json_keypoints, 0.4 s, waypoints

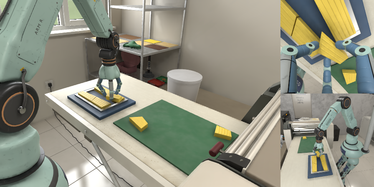R 435 116 71, 2 0 -100, 37 -93 1, 39, tips 0 -27 146, 24 14 146, -23 13 146. Base. Camera -151 -505 495, 71 55 -44, 62 -78 4
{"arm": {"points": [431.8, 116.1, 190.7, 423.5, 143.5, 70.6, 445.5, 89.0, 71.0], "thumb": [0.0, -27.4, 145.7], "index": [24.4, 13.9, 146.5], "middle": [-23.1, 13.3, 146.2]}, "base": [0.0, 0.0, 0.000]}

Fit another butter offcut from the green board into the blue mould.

{"arm": {"points": [441.9, 161.7, 185.1, 442.6, 185.2, 65.4, 446.5, 141.1, 65.0], "thumb": [0.0, -24.7, 144.8], "index": [19.6, 10.6, 144.4], "middle": [-18.4, 11.1, 144.3]}, "base": [-0.7, 0.3, 0.000]}
